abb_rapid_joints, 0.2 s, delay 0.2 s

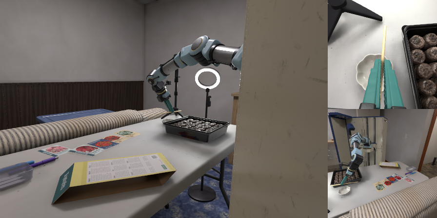R joints 78 72 32 49 110 -72 108, 346 -866 95, -47 -32 -82, -57 82 0, 5. Torso joints 644. Camera 525 333 313, -11 -98 -17, -99 11 2
MoveAbsJ [77.6,72.3,32.1,49.3,110.0,-72.5,107.5], vmax, fine, tool0;
g_MoveTo 4.8;
Set_torso [644.3];

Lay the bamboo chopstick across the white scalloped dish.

MoveAbsJ [76.2,75.0,32.0,43.7,109.8,-73.1,105.3], vmax, fine, tool0;
g_MoveTo 5.3;
